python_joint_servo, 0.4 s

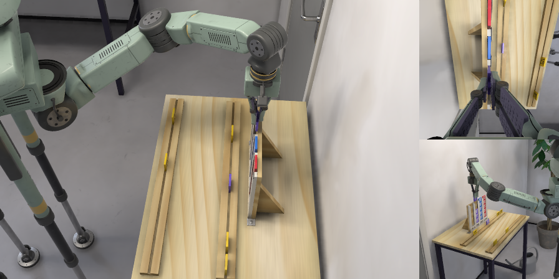R joints -15 109 74 73 75 110 50, 741 -227 269, 0 0 -100, -92 39 0, 5. Torso joints 618. Base. Camera 367 -939 1156, 20 59 -78, 95 -32 0
arm.servo_j([-0.267, 1.903, 1.291, 1.277, 1.315, 1.925, 0.868])
arm.gripper.move(0.005)
torso.move(0.618)
base.move(0.000, 0.000, 0.000)

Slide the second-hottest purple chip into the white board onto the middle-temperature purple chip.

arm.servo_j([-0.274, 1.892, 1.296, 1.295, 1.319, 1.912, 0.858])
arm.gripper.move(0.000)
